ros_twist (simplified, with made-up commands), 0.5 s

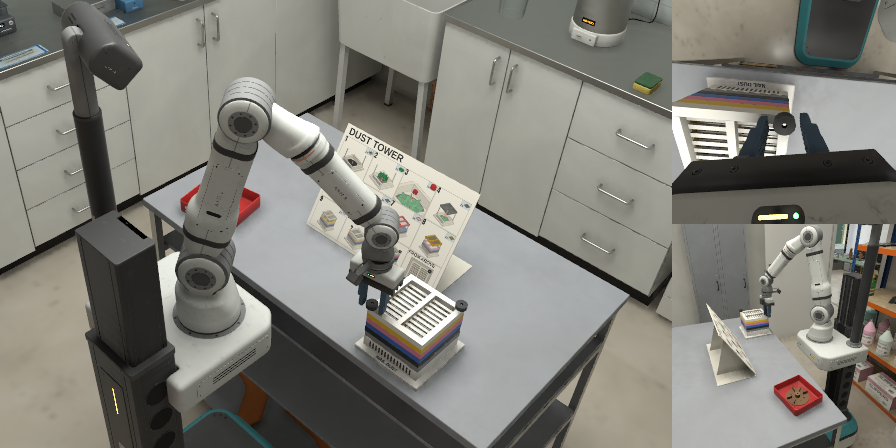R 293 -286 997, 0 0 -100, -19 98 0, 40. Base. Camera -716 -1026 2283, 58 50 -65, 68 -73 6

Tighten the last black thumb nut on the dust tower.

twist: {linear: {x: -0.001, y: 0.000, z: 0.036}, angular: {x: 0.00, y: 0.00, z: 0.00}}
gripper: {position: 0.040}
cmd_vel: {linear: {x: 0.000, y: 0.000}, angular: {z: 0.000}}
